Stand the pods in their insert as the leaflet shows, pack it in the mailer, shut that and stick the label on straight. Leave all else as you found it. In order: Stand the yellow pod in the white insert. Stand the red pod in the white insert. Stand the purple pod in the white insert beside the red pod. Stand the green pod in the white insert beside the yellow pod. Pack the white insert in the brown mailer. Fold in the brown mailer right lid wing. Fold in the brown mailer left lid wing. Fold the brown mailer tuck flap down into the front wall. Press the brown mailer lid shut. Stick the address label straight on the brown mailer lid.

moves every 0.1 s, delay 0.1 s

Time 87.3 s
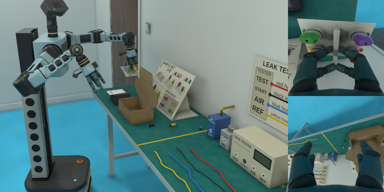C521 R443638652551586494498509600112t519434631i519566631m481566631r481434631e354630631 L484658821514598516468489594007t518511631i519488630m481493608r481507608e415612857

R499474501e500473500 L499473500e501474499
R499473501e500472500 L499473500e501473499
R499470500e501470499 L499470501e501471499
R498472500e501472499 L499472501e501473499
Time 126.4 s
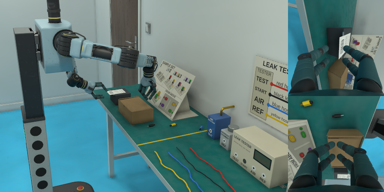C521 R507668684495598517408503460003t519491631i519510631m481510631r481490631e483591606 L436688753579550534546414520035t519525631i519474631m481475631r481525631e370607784

R499500499
hold
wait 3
R499499498
hold
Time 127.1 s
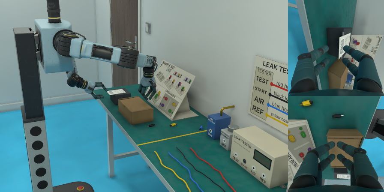C521 R507668684496598517409503460003t519491631i519510631m481510631r481490631e483591606 L436688753579550534546414520035t519525631i519474631m481475631r481525631e370607784

hold
hold
L506501503t500496500i500505500m500504500r500495500
L512503506
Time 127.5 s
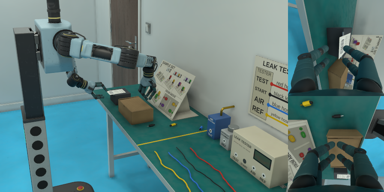C521 R507668684496598517408503460003t519491631i519510631m481510631r481490631e483591606 L436688753579550534546414520033t519524631i519475631m481475631r481524631e370607784

L518503508500500499500t500496500i500505500m500504500r500495500
L520502508t500496500i500505500m500504500r500495500
L518500507t500496500i500505500m500504500r500495500
L513499506t500496500i500505500m500504500r500495500
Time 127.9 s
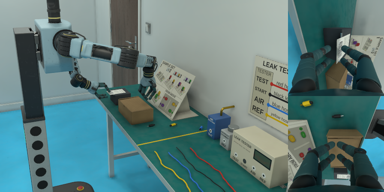C521 R507668684496598517408503460003t519491631i519510631m481510631r481490631e483591606 L443689756580550534546413520021t519519631i519482631m481480631r481518631e372607784

L507499503t500496500i500505500m500504500r500495500
Lt500496500i500505500m500504500r500495500
Lt500496500i500505500m500504500r500495500
Lt500496500i500505500m500504500r500495500
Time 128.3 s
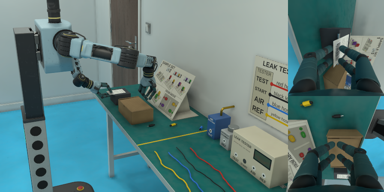C521 R507668684496598517408503460003t519491631i519510631m481510631r481490631e483591606 L444689757580550534546413520010t519514631i519487631m481485631r481512631e373607784

Lt500496500i500505500m500504500r500495500
Lt500496500i500505500m500504500r500495500
Lt500496500i500505500m500504500r500495500
Lt500496500i500504500m500504500
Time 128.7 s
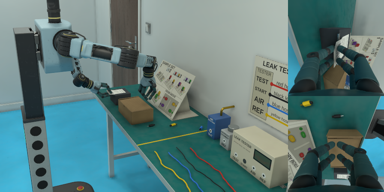C521 R507668684496598517408503460003t519491631i519510631m481510631r481490631e483591606 L444689757580550534546413520001t519509631i519492632m481489631r481507631e373607784

Lt500499500i500500499m500504500r500500499
Lt500496498i500509496m500506497r500492496
Lt500486493i500524486m500520489r500477487
Lt500478486i500535475m500531478r500465475
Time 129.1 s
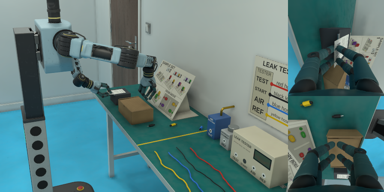C521 R507668684496598517408503460003t519491631i519510631m481510631r481490631e483591606 L445689757580550534545413520000t519507630i519494631m481493630r481506631e373607784

Lt500476485i500536472m500533476r500463471
hold
L497496498t500479486r500464472
L494486497
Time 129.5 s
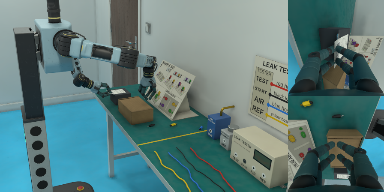C521 R507668684496598517408503460003t519491631i519510631m481510631r481490631e483591606 L445688757580549534545413520000t519505629i519495631m481494629r481505630e373607784

L494470494503501500500
L498452489508504498500e490482507
L515446483512506496500
L535451474515508495500
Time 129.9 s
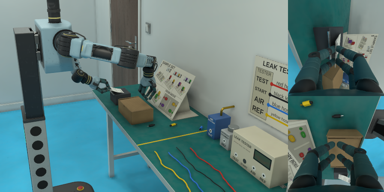C521 R507668684496598517409503460003t519491631i519510631m481510631r481490631e483591606 L444676754582546534545411513000t519505629i519496630m481494629r481504630e370602786

L551464463514507495500
L559476453510505496500
L557484445e564527474
L553489439500500500500e565527466
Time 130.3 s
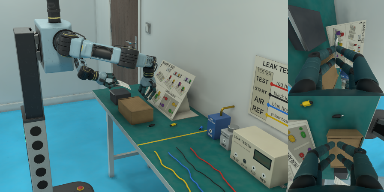C521 R507668684496598517408503460003t519491631i519510631m481510631r481490631e483591606 L463666741586538534541409499000t519505629i519496630m481494629r481504630e386608781

L547491434496498501500e561526459
L542493431492496502500e555525452
R499499499 L535495432490495503500e547523449
L527498437488494504500
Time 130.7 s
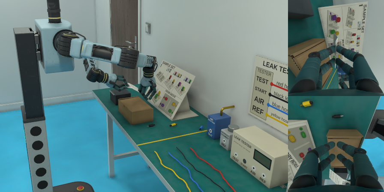C521 R507668684496598517408503460003t519491631i519510631m481510631r481490631e483591606 L478664718584542535542410506000t519505629i519496630m481494629r481504630e405617766

L519502449489494504500
L511506462490495503500
L506506477493497502500
L501504489
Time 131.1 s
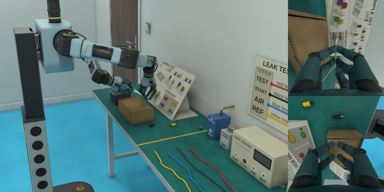C521 R507668683496598517408503460003t519491631i519510631m481510631r481490631e483591606 L483665703579549536545413519000t519505629i519496630m481494629r481504630e412622753

L500501496
L499500499
hold
hold
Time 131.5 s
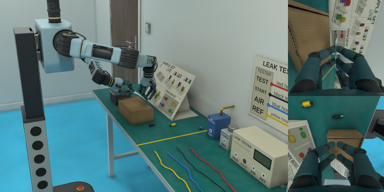C521 R507668684496598517408503460003t519491631i519510631m481510631r481490631e483591606 L484666702579550535546413521000t519505629i519496630m481494629r481504630e412623753

hold
hold
L498507500
L498514500500499500500t499479487
L497521499
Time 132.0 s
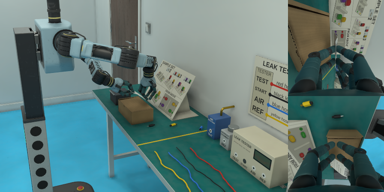C521 R507668683496598517408503460003t519491631i519510631m481510631r481490631e483591606 L483668702579550535546413521000t519505629i519496630m481494629r481504630e412623752

R498500501 L496523499
R495500507 L494523498
R492501516 L492520497
R487503527 L491519497
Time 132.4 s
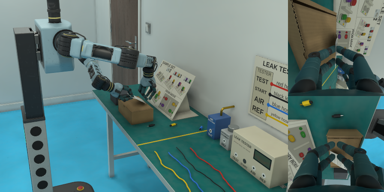C521 R507668685496598517408503460003t519491631i519510631m481510631r481490631e483591607 L482675702579550536545413521000t519505629i519496630m481494629r481504630e411626750

R483504536e500503533 L491518498
R480505541500500500500 L493514499499500503500
R480504543 L496510499497500507500
R479505544 L498506500494500512500
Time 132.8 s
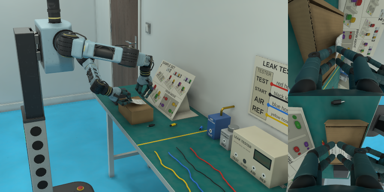C521 R501670698495598517409502460003t519491631i519510631m481510631r481490631e482593619 L480681701577553535548415522000t519505629i519496630m481494629r481504630e409628748

R480507542 L499505500492500515500
R483513536 L499504500492500516500
R486519527 L500503499493500515500
R491525517 L499502499495500511500
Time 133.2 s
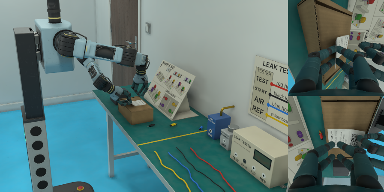C521 R496674711495598517409502460003t519491631i519510631m481510631r481490631e479596631 L480683701567568530562427528000t519506629i519496630m481494629r481504630e410627750

R494526509 L499500499497500507500
R497523504 L499500499498500504500
R498518501 L499500499
R499514500
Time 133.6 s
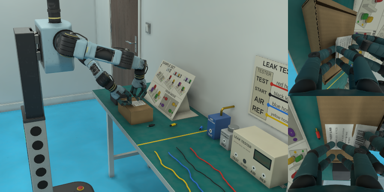C521 R494682714495598517409502460003t519491631i519510631m481510631r481490631e476601635 L480683701562573528566432531000t519505629i519496630m481494629r481504630e410626751

R499511499
hold
Re499499503
R499499499t500499501
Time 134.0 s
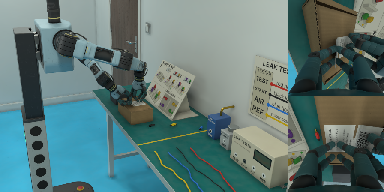C521 R494684714496598517409503460002t519491631i519510630m481510631r481490631e476602636 L480683701562573528566432531000t519505629i519496630m481494629r481505630e410626751

R499493498i500500501
R497491498501500500500
R494492497501500499500 Lt500479488i500534473m500531476
R489496494501500498500
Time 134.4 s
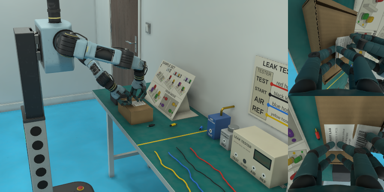C521 R494682714496598518409503460004t519490631i519510631m481510631r481490631e477600635 L480683701562573528566432531000t519506629i519496630m481494629r481505630e410626751

R485500492501500497500
R487501493
R492503496
R497503498
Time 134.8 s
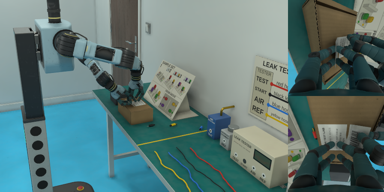C521 R490682712499598518409507460004t519490632i519510631m481510631r481490631e478599632 L480683701562573528566432531000t519506629i519496630m481495629r481505630e410626751

R498505499
R499507499
R499509499
hold
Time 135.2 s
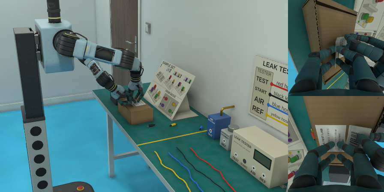C521 R490684712499598518409506460003t519490632i519509631m481510631r481490631e478600632 L480683701562573528566432531000t519506629i519496630m481495629r481505630e410626751

R500507499
hold
Rt500501499
hold
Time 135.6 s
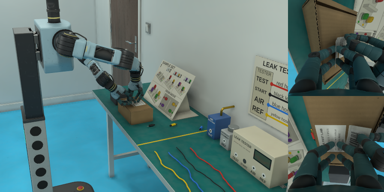C521 R490684712499598518409506460002t519490631i519509630m481510631r481490631e477600633 L480683701562573528566432531000t519506629i519496630m481495629r481505630e410626751

Ri500501501
Lt500489495i500519489m500517490r500480488
Lt500499500i500500499m500501500r500499500
Rt500500501i500502502 Lt500502500i500498500m500498500r500502500
Lt500504500i500496500m500496500r500504500
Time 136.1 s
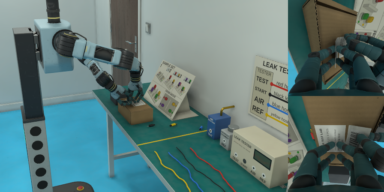C521 R490684712499598518409506460002t519491630i519509630m481510631r481490631e477600633 L479683701562573528566432531000t519507630i519494631m481492630r481506631e410626751

Rt500499501 Lt500507500i500492500m500494500r500508500
Ri500502502 Lt500506501i500491500m500492501r500509500
Li500491500m500496501r500506500
Lt500503501i500494500m500498501
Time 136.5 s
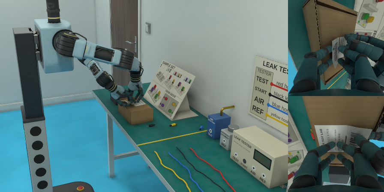C521 R490684712499598517409506460002t519491631i519509630m481510631r481490631e477600633 L480684701562573528566432531011t519513630i519486631m481486630r481514631e410626751

R500506499i500503502 Lt500503501i500495500
Rt500498501i500503503 L499498499r500502501
Lr500502501
L499497500
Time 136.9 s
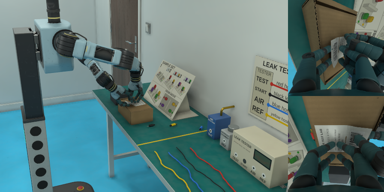C521 R490684712499598517409506460002t519491631i519509631m481510631r481490631e477600633 L480683701562573528566432530016t519515631i519483631m481485631r481515631e410626751

Rt499498501 L499497500t499501500
L499497500i500499500
L498497499
Rt500498500i500504502 L495497498i500501500
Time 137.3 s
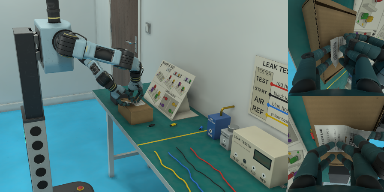C521 R490684712499598517408506460002t518490631i519509631m481510631r481490631e477600633 L480683701562573528566432530018t518516631i519482631m481485631r481516631e410626751

Ri500505502 L491497496
L486496494t501500500i500501500
Ri500505503 L481494492t501499500i500501500r500499500
L476491489i500501499
